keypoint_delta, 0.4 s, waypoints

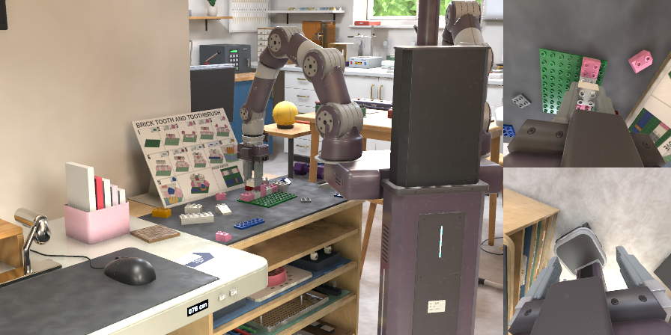R 613 463 2108, 0 100 -1, 99 0 -17, 94. L 3 528 2077, 0 100 0, -79 0 61, 31. Base. Camera 1319, 0 23 97, 100 0 0

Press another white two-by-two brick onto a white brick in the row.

R500500500500500501500500501 L501516502508500493491500505 B500500500
